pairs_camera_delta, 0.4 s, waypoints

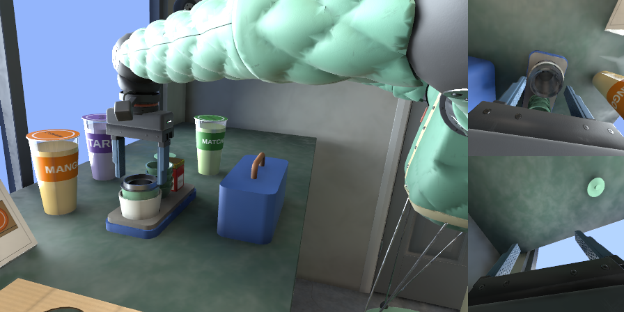R -178 -302 1212, -6 95 29, -40 24 -89, 110. L -175 33 631, -7 96 29, -96 -14 23, 76. Camera 327, 6 -96 -29

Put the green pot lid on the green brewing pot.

R: position x=+0 y=+0 z=+1 rotation rx=-0.1 ry=+0.0 rz=+0.1 | L: position x=-2 y=-65 z=+49 rotation rx=+3.1 ry=+0.8 rz=-0.5 grip=-24
